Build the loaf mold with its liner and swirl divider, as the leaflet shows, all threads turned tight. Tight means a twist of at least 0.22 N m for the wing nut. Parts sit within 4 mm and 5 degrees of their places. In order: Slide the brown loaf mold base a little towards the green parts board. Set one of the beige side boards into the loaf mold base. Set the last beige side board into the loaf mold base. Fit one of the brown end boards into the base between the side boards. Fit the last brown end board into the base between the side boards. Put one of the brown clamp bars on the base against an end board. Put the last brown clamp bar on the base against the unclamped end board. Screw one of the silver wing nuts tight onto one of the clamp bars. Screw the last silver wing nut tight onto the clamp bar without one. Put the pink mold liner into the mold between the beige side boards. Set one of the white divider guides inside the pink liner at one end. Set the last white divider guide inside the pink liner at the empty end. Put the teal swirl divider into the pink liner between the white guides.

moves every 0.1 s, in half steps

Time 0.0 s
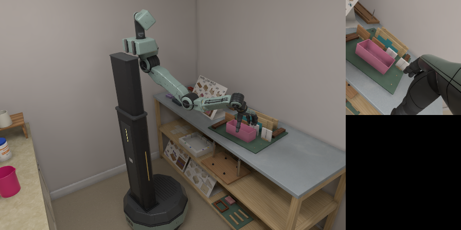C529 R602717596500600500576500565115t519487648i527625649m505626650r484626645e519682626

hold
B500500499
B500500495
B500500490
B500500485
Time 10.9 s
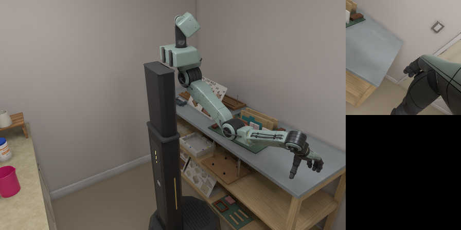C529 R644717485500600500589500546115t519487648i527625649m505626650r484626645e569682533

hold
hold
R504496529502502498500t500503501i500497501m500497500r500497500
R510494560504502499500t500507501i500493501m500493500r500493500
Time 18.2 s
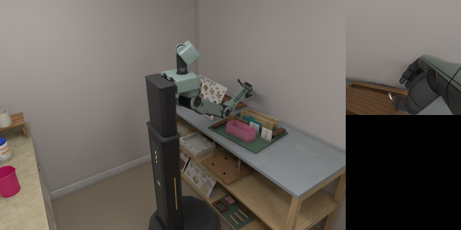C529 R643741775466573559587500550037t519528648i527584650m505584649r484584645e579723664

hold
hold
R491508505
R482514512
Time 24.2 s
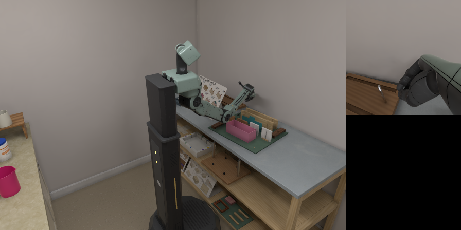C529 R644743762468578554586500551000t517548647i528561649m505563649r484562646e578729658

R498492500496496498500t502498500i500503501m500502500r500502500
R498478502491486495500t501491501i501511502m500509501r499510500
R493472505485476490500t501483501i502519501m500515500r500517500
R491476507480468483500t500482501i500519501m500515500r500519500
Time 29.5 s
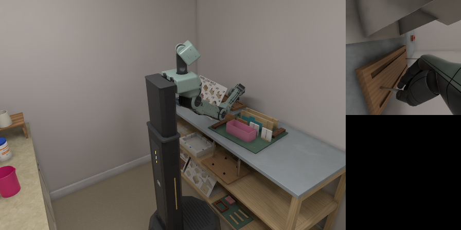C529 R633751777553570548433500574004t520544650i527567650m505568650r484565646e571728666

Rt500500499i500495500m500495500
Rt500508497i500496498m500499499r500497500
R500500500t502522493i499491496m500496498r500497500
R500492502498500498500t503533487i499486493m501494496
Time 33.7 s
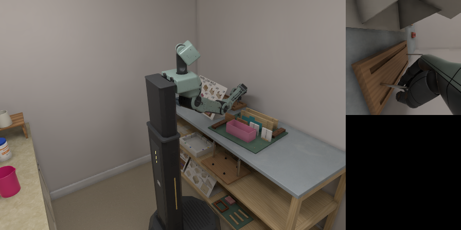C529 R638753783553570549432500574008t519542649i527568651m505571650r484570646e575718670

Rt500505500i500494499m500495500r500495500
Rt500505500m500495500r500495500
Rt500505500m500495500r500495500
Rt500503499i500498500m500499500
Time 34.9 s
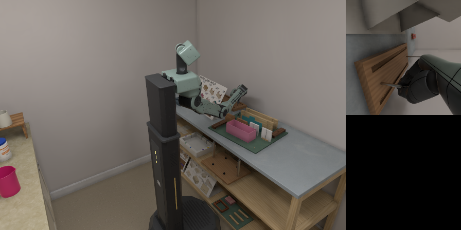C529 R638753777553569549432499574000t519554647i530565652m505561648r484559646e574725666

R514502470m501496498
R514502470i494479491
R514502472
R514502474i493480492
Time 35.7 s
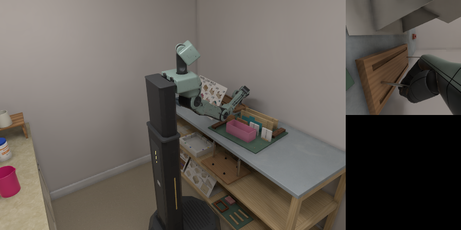C529 R640753771553570549432500574000t517556646i523566651m505562649r484559646e575728663

R504498497t504514494i503482494m500496498
R504496499t501505498i501494498m500499499
R502494502t500499500i499501500m500501500
R501494504i498501500r500501500
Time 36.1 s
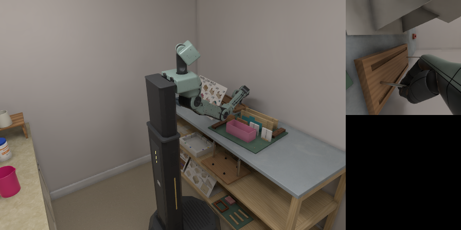C529 R640753772553570548432500574000t517555646i524566652m505562649r484559646e575727663

R501492506t500499500i499502500m500501500r500502500
Rt500499500i499504500m500502500
Rt500497500i499505500m500504500r500504500
Rt501489501i500502498m500508501r500509500
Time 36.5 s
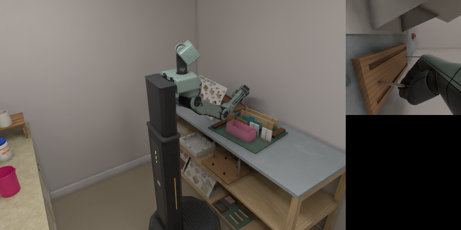C529 R641752772553570549432500574000t516552646i523566652m505566649r484562645e575726664

Rt502485502i501510500m500510501r500513500
Rt502484502i503508498m500512501r500513500
Rt502489501i503511499r500511500
hold
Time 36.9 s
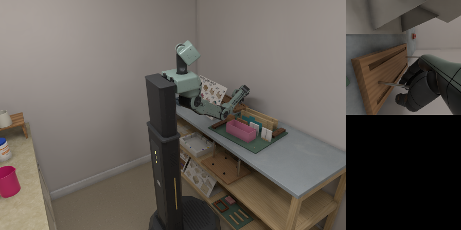C529 R640752772553570549432500574023t519535648i526577650m505578650r484578645e575726664

Ri501503500
R500494500t500499500
R500476498t500497500i500502500m501502499r500502500
R502460498
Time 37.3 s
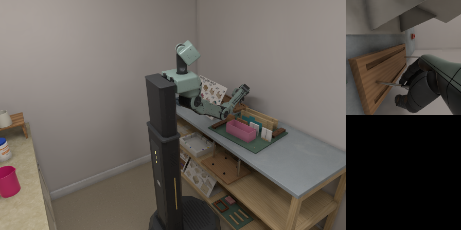C529 R640748772553570549432500574028t519533648i527580650m505580649r484580645e575726664

R502452498498502502500t500494500i500506500m500506500r500505500
R502452498495508505500t500492500i500508500m500508500r500508500
R504454501490520515500t500490500i500510500m500510500r500510500
R508464503485532522500t500489500i500510500m500511500r500511500
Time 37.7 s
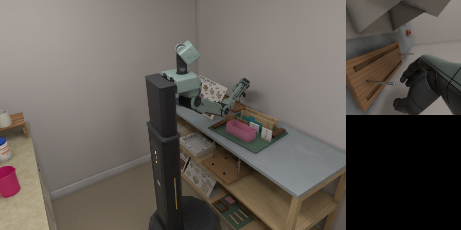C529 R641739772552576539441499581048t519523648i527590650m505590649r484590646e577721667

R510478501483540526500i500508500r500508500
R508492499484542528500i500504500
R511496495486540530500
R511498493490540531500
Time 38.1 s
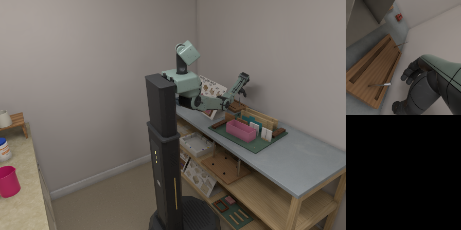C529 R643737770541590514469499595059t519517648i527595650m505596650r484596645e579711673

R511502493492542529500
R509506493494542529500
R507506493498542530500
R507508491500542530500
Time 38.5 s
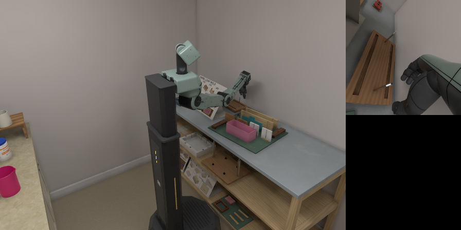C529 R644739768521598501502499600059t519517648i527595650m505596650r484596645e581704675

R507510491502544529500
R505512491506544529500
R501514490509544527500
R502516488509542527500
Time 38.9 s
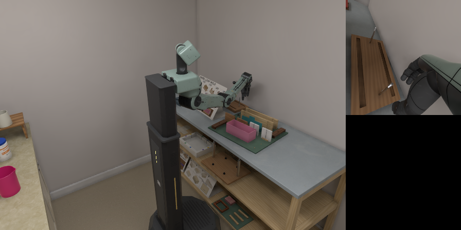C529 R644742766499600502535498593059t519517648i527595650m505596650r484596645e582705673

R502518488511542528500
R500518486515544526500
R498518486517544524500
R496518485519542523500
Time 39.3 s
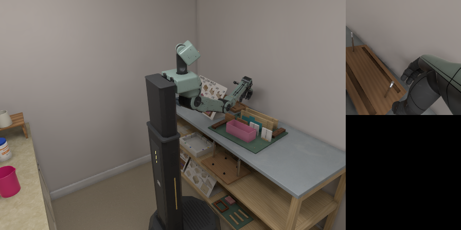C529 R643746763482597518565498576059t519517648i527595650m505596650r484596645e580715669

R494520485521542521500
R492524485521542521500
R489524489522540519500
R487526490520534515500
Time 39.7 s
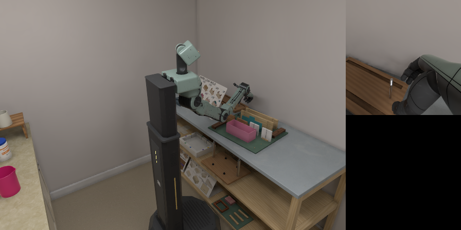C529 R641751761478589540585498552059t519517648i527595650m505596650r484596645e574729662

R489528493515524508500
R493522495509514505500
R498512498504506502500
hold
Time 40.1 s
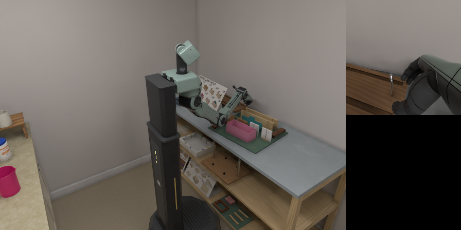C529 R640754761479585548590498543059t519517648i527595650m505596650r484596645e570736658

R500500500500500500500
hold
Rt500498500i500502500
Rt500487501i500516498m500508499r500503500
Rt499467498i500535492m500523497r500515498
Rt499452486i500545484m500542488r500538491
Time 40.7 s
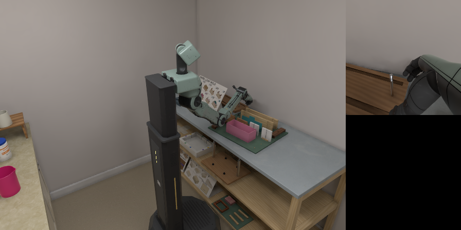C529 R640754761479585548590498543105t518493649i527621645m505612648r484607644e570736658

Rt498457480i500538482m500547481r500549482
Rt500472480i500522487
R500500500t501488488i500513491r500523485
Rm500507494
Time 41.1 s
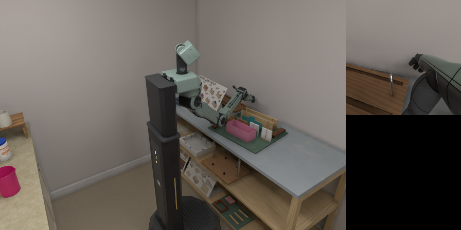C529 R640754761479585548590498543115t519457627i527653628m505652630r484653625e570736658

Rt501499498
R499504504m500503498
R496514516
R492522527498500498500
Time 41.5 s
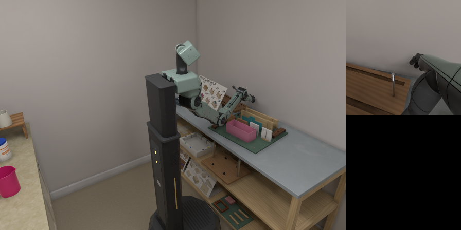C529 R640756763479585548590498543115t519457626i527655626m505656627r484656622e570736659

R492528533496500498500
R492528533
R492528527
R491528521498500498500
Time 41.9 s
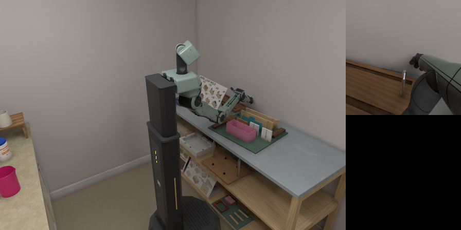C529 R638763770480586546590498544115t519457626i527655626m505656627r484656622e569733663

R492528517
R494526511500502500500
R495524505
R498522504
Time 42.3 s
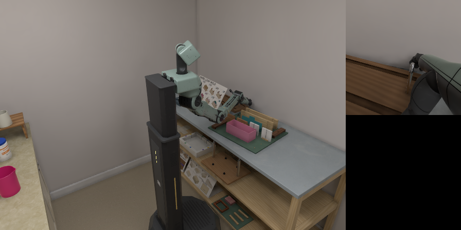C529 R637769772480587546590498543115t519457626i527655626m505656627r484656622e568733664

R500522502
R500518500
hold
hold
Rt500501501i500498502m500498501r500499501
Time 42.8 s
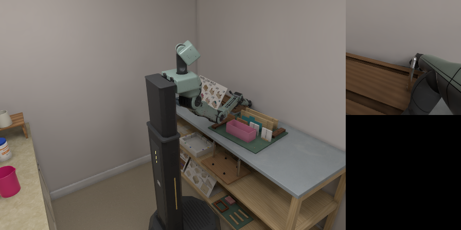C529 R637771772480587546590498543115t519457626i527655626m505656627r484656622e567733664

Rt500505504i500494505m500495505r500495505
Rt500507508i500491508m500492508r500492508
Rt500511510i500490509m500490509r500490509
R500502500t500511508i500489509m500489509r500490509
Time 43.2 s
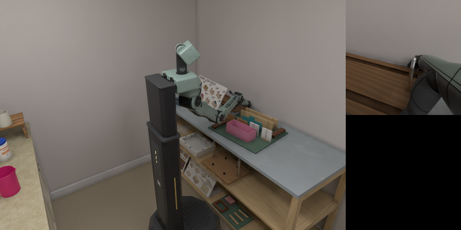C529 R636771772480587546590498543115t519462632i527645636m505646636r484647631e567733664

Rt500503502i500489508m500489508r500489508
Rt500499497i500494505m500492506r500495504
Rt499505502i500498500m500500498r500499501
Rt498508505r500499500
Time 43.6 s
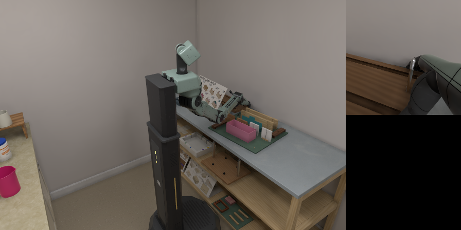C529 R637771772480587546590498543115t521462631i527640640m505641640r484643636e568733664

Rt498512509i500497501m500500499
R498504500t498510507r500499500
R500500502498500498500t498508505m500497502
R498494504497500496500
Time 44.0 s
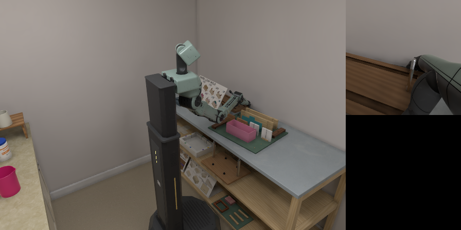C529 R636770772480587545590498543115t521467636i527641639m505643639r484643635e568733664

R498486504495500495500t497505503m501497501
R499484504494500497500m501496502
R499482504494500497500t499506503i500496502m501494502r501498501
R500482502495500495500i500495502m500494502
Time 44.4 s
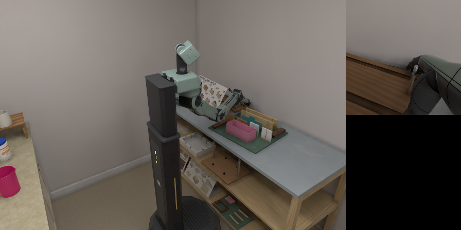C529 R636767773482590541590498543115t518472639i527636642m506639641r484642635e568731666

R498488500t501507503i500495502m500495502r500498501
R498496500498500500500t501505502i500496502m500497502
Rt501505502i500497502m500498502
Rt501498499i500503499m500500501r500498502
